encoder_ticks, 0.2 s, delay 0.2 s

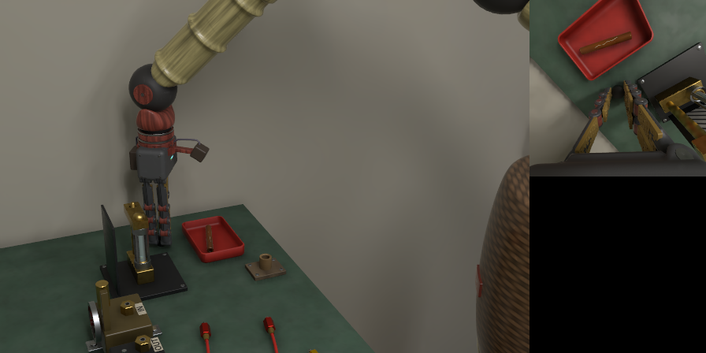R joints 5 60 8 66 0 45 -10, 773 -68 30, 0 0 -100, -8 100 0, 24. Torso joints 309. Camera 369 988 654, 18 -89 -42, -98 -20 1
2109,2732,2143,2803,2051,2561,1936,24,309

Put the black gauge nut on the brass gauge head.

2108,2714,2141,2811,2050,2574,1877,16,309
